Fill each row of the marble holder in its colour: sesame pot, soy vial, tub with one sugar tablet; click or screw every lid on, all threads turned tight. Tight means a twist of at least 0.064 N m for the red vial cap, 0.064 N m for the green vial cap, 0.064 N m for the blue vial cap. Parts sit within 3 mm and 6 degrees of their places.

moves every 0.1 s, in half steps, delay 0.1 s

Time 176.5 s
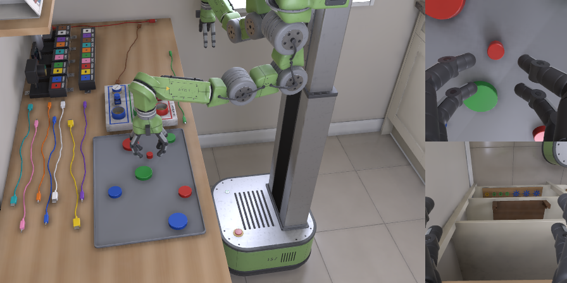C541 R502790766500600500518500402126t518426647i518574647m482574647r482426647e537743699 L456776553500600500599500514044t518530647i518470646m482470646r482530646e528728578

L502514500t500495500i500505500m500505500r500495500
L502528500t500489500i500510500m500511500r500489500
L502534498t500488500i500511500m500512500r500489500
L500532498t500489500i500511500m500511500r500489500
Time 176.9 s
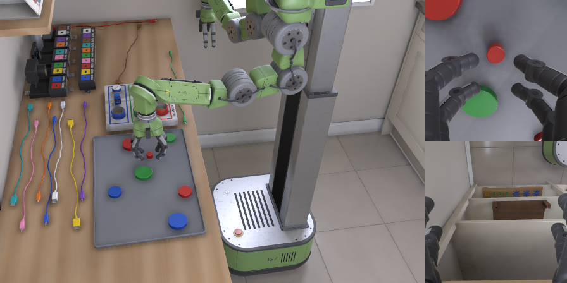C541 R502790766500600500518500402126t518426647i518574647m482574647r482426647e536743699 L456781553500600500599500514027t518521647i518478646m482478647r482522646e528730578

L502524498t500497499i500504499m500505499r500496499
L502512500t500499500i500501500m500501500r500499500
Lt500499500m500501500r500499500
Lt500495499i500506499m500505499r500495499
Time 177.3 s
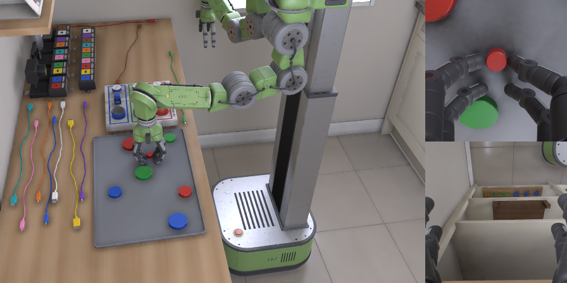C541 R502790766500600500518500402126t518426647i518574647m482574647r482426647e537743699 L456784553500600500599500514020t518518646i518481646m482483646r482518646e529732578

Lt500492498i500511497m500511497r500489497
Lt500491496i500514495m500513495r500487495
Lr500491496
L502496500t500490497i500513496r500494498
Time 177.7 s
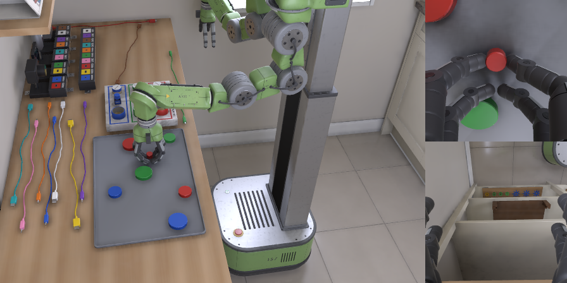C541 R502790766500600500518500402126t518426647i518574647m482574647r482426647e536743699 L456784553500600500599500514016t518516646i518483646m482494643r482507643e529732578

L502488500
L502476500
L504460508502492500500m500503499r500498499
L505450524502484500500t500493497i500511496m500500501r500500501
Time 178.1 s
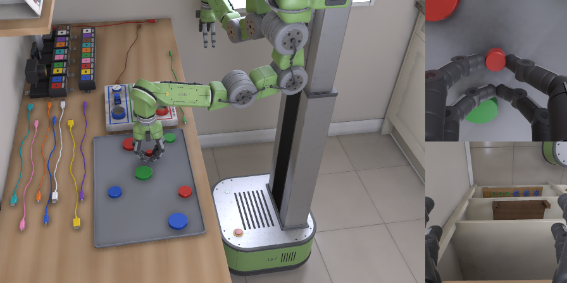C541 R502790766500600500518500402126t518426647i518574647m482574647r482426647e536743699 L456780554500600500599500516016t518515647i518483646m482494643r482507643e529729578

L505458556500476498500t500495498i500508497m500498501r500502501e507486520
Re500500500 L508472588500470498500t500496499i500506498m500496502r500504502e511506529
L509480603500468500500t500497499i500505499m500496502r500505502
L509484605500468500500t500497499i500504499m500496502
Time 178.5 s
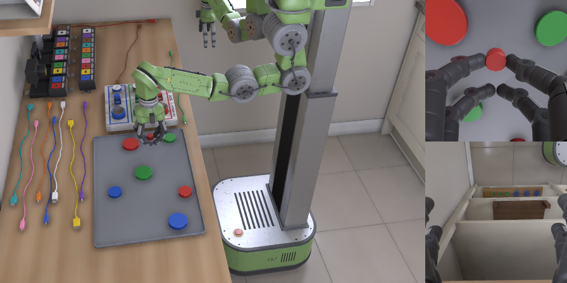C541 R502790766500600500518500402126t518426647i518574647m482574647r482426647e536743699 L458772570500600500593500536017t518516647i518483646m482491645r482510645e532728583

L509488605502466498500t500497499m500497501r500504501
L509488605502466498500t500498499i500503499m500497500
L509488605502468500500m500497500r500503500
L509486605502468500500m500499500r500501500
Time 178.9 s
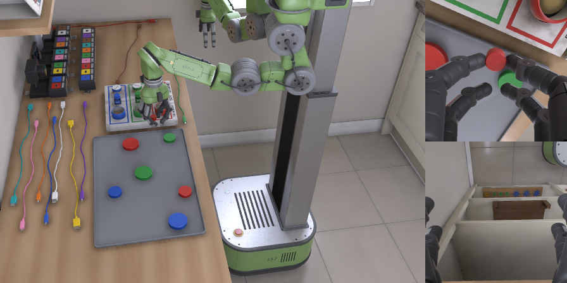C541 R502790766500600500518500402126t518426647i518574647m482574647r482426647e537743699 L459770590500600500583500555018t518516647i518482647m482488645r482514646e534726588

L509486603502466500500t500495498i500507498m500503499r500497499
L509486603500466500500t500493497i500511496m500507497r500493497
L509486603500466500500t500492497i500512496m500508497r500492497
L507488596502466500500
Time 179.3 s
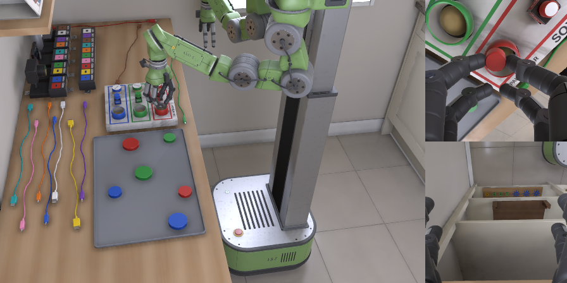C541 R502790766500600500518500402126t518426647i518574647m482574647r482426647e536743699 L461767616500600499565501576017t518516646i518483646m482492643r482509644e533725596

L506490580502466500500
L507492562502468500500m500501500r500499500
L506502534502474500500t500493498i500510497m500500501
L504512510502480500500t500494498i500509497m500499501r500500501
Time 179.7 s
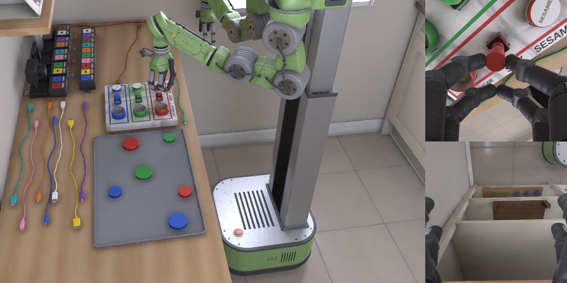C541 R502790766500600500518500402126t518426647i518574647m482574647r482426647e537743699 L462766630500600500546500589017t518516646i518483646m482493643r482508643e531722601

L502510498r500501500
L502504496502496502500t500495499i500507498m500498501r500502501
Lt500496499i500506498m500497501r500503501
L502498498500500500500t500497499i500505498m500496501r500504501
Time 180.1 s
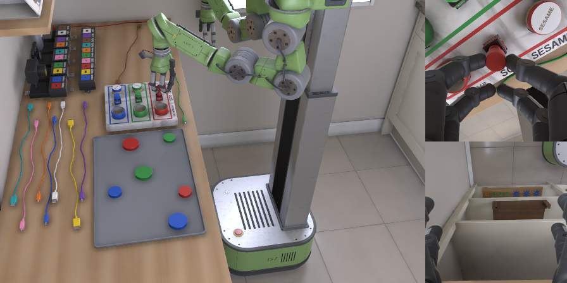C541 R502790766500600500518500402126t518426647i518574647m482574647r482426647e537743699 L462768629500600500541500591017t518516647i518483647m482492644r482509644e532723601

L502498500i500504499m500496501r500504501
Lt500498499i500503499
L502500498t500497499i500504499
L502502496500496500500t500495499i500507498m500502500r500499500
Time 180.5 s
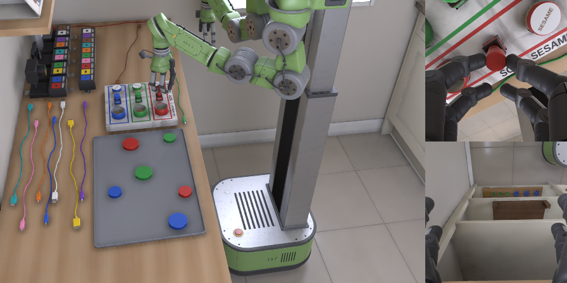C541 R502790766500600500518500402126t518426647i518574647m482574647r482426647e537743699 L462768630500600500541500591018t518516647i518482647m482488645r482513645e532723601

L502506498500492500500t500494498i500508497m500504499r500497499
L502512500500492500500i500509497r500496499
L502516500500492500500i500507498m500501499r500498500
L502514498500494500500t500496498i500506498m500498500r500501500
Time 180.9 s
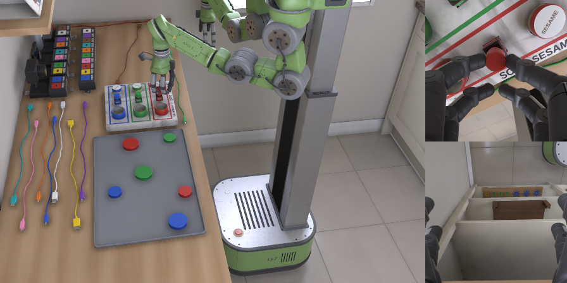C541 R502790766500600500518500402126t518426647i518574647m482574647r482426647e537743699 L462770630500600500537500593017t518516647i518483646m482491645r482510644e532724601

L504508498500500502500t500497499i500505499m500497501r500503501
L502504496500514502500t500498499i500504499m500496501r500504501
L500500494500530500500t500497499i500505499m500499501r500501501
L498500490500558500500t500496499i500507498m500501500r500499500
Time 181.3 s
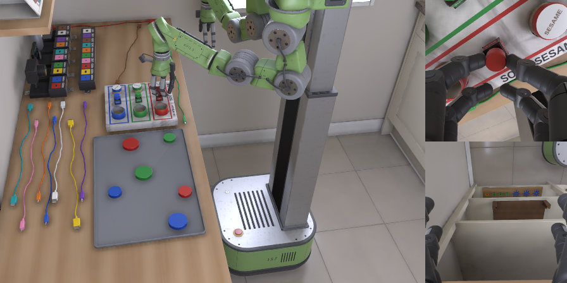C541 R502790766500600500518500402126t518426647i518574647m482574647r482426647e537743699 L462772629500600500545500589018t518516647i518482647m482488645r482513645e532725601

L495500488500582500500t500494498i500508497m500504499r500496499
L491500488500594500500
L488500489500596500500t500495498m500501499r500499499
L488500491500596500500t500496498i500506498m500499500r500501500
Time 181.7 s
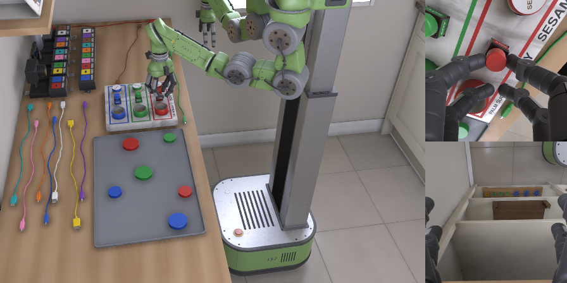C541 R502790766500600500518500402126t518426647i518574647m482574647r482426647e536743699 L460772627500600500590500543017t518516647i518483646m482491644r482510645e530728600

L488500493500596500500t500497499i500505499m500497501r500503501
L486500495500596500500t500496499m500498501r500502501
L486500499500596500500t500494498i500508497m500502499r500498499e484500503
L488500501500596500500t500493498i500509497e486498505
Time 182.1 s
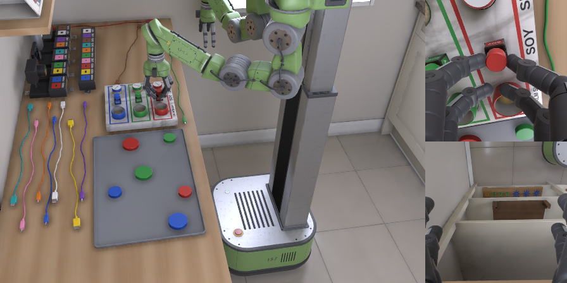C541 R502790766500600500518500402126t518426647i518574647m482574647r482426647e536743699 L457772627500600500598500482017t518516647i518483647m482489645r482512645e527730601

L490500504500596500500t500494498i500508497e486500505
L490500508502596500500i500507498m500501500r500499500
L492500510500594500500e488500507
L493500512500594502500m500499500r500501500e490496508
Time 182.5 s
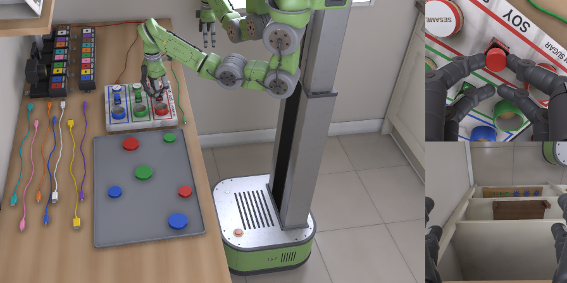C541 R502790766500600500518500402126t518426647i518574647m482574647r482426647e537743699 L454772628501600500563500422017t518516647i518483646m482492644r482509644e524730602

L495500512500596502500t500495498i500507498m500499500r500501500e492498508
L499500514502596500500i500506498
L501500514500596500500m500499501r500501501
L503500514500596500500i500508497m500500501r500499500e498500508
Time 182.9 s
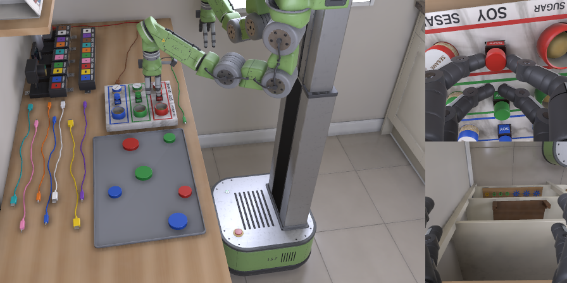C541 R502790766500600500518500402126t518426647i518574647m482574647r482426647e537743699 L453772632500600500488500401017t518516646i518483646m482491644r482510644e522731604

L505500512500596500500t500494498i500509497m500501500e498498506
L509500512502596500500m500502499r500498499e502502504
L512500511502596500500e504504504
L514498509500596502500i500508498e506502502
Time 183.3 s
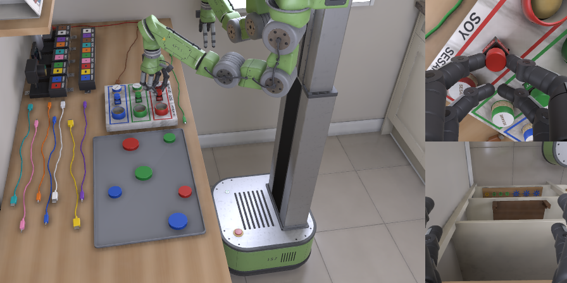C541 R502790766500600500518500402126t518426647i518574647m482574647r482426647e537743699 L454772634501600500432500427017t518516646i518483646m482492644r482509644e522730605

L514498507500596502500t500495498m500499500r500501500e510500500
L516500505500594500500
L518500501500596500500t500496499
L518500499502596500500
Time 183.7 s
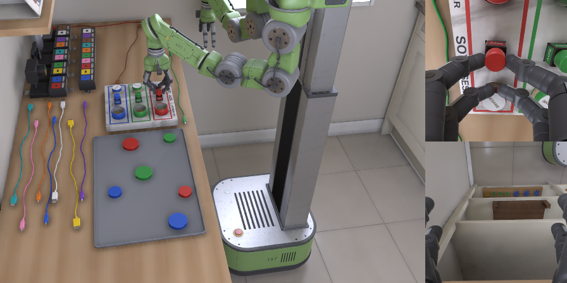C541 R502790766500600500518500402126t518426647i518574647m482574647r482426647e537743699 L457772636500600499401500489017t518515646i518482647m482491644r482510644e524731605

L516500497502596500500t500495499i500510497m500501500r500499500
L516500493500596500500t500494498i500509497
L514500491500592500500
L512500491500578500500t500495498i500507497m500499500r500501500
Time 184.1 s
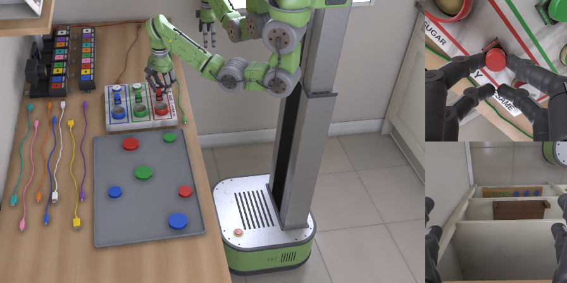C541 R502790766500600500518500402126t518426647i518574647m482574647r482426647e537743699 L460772635500600500418500557017t518516647i518483647m482492644r482509644e526735605

L508500492500558500500t500496499i500506498m500498501r500503501
L506500494500532500500t500497499i500505498m500497501
hold
Li500506498
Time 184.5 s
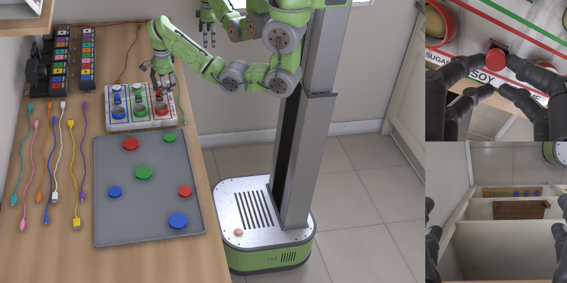C541 R502790766500600500518500402126t518426647i518574647m482574647r482426647e537743699 L462772634500600500444500583017t518516647i518483646m482490645r482511645e527737604

Lt500496498
Lt500497499i500505499m500501500r500499500
Lt500499500i500502500r500499500
L502496498t500501500i500499500m500499500r500501500
L500496498500496500500t500501500i500499500m500498500r500502500
Re500502500 L500498500500488500500t500502500i500498500m500497500r500503500e500488500
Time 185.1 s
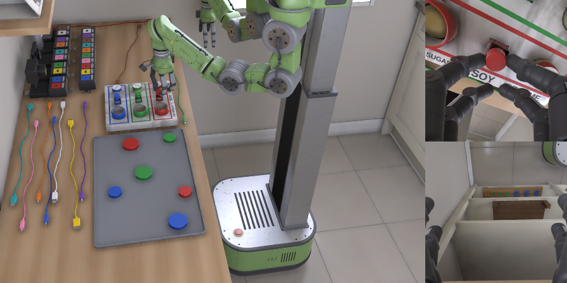C541 R502790766500600500518500402126t518426647i518574647m482574647r482426647e537743699 L461772634500600500442500582020t518517647i518481647m482489645r482512645e527737604

L498498502500468500500t500503500i500497500m500497500r500504500
L496500504500446500500t500506500i500494500m500492501r500507501
L492500506500418500500t500506500m500490501r500508501
L488498505500396500500i500497500m500491501r500508501
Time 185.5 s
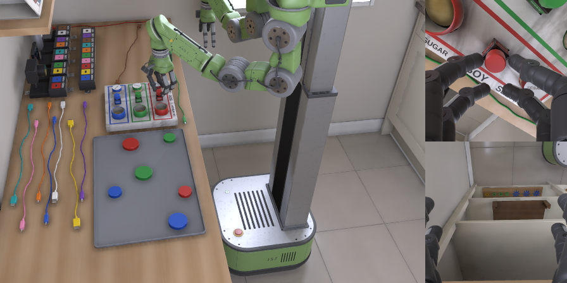C541 R502790766500600500518500402126t518426647i518574647m482574647r482426647e537743699 L460772635500600500415500553030t518523647i518477647m482482646r482518645e526733604

L484498501500386502500m500494501
L484498497500386502500r500503501
L486498495500386500500r500502501
L486498491500384500500m500499500
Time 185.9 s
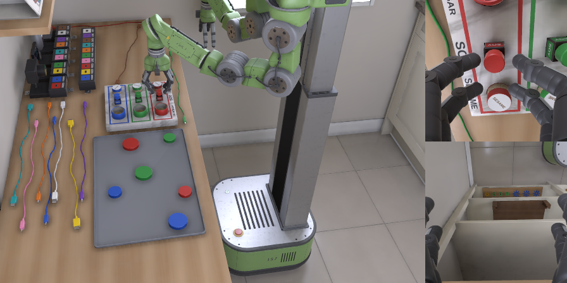C541 R502790766500600500518500402126t518426647i518574647m482574647r482426647e537743699 L456772635500600500404500471033t518524647i518476647m482477646r482523646e525728605

L488498489500384500500
L491498488500386500500
L495498484500386502500
L497500482500386502500e502494494
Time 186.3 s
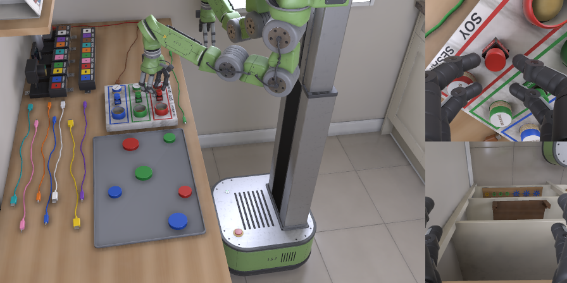C541 R502790766500600500518500402126t518426647i518574647m482574647r482426647e537743699 L453772633500600500460500409033t518524647i518476647m482476646r482524647e524722604

L501500480500386500500e500504494
L505498482500384500500e502504494
L509498482500384500500e506504494
L511500482500384500500e508508492
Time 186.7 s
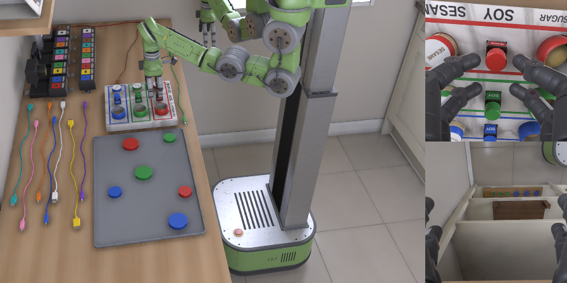C541 R502790766500600500518500402126t518426647i518574647m482574647r482426647e537743699 L454772629500600500543500410033t518524647i518476647m482476646r482524647e525723602

L515498485500386500500e508510494
L517498489500386500500e510510494
L518498493500384500500
L518500497500384500500
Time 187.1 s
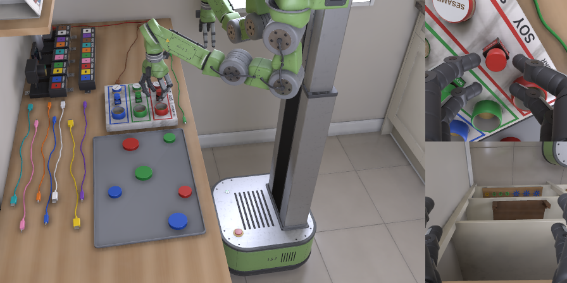C541 R502790766500600500518500402126t518426647i518574647m482574647r482426647e536744699 L457772627500600500596500473033t518524647i518476647m482476646r482524647e528724601

L520500501500384500500
L520498503500388500500
L516498503500408500500
L510500502500430500500
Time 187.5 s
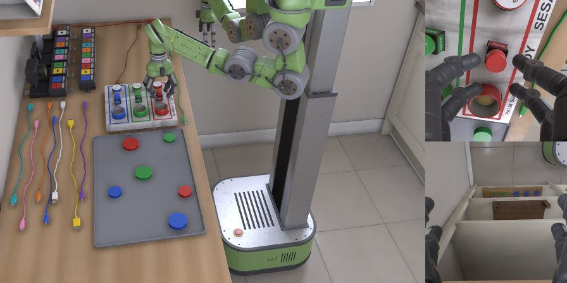C541 R502790766500600500518500402126t518426647i518574647m482574647r482426647e536744699 L460772627500600500587500550033t518524647i518476647m482476646r482524647e531722600

L506500502500460500500
hold
hold
hold
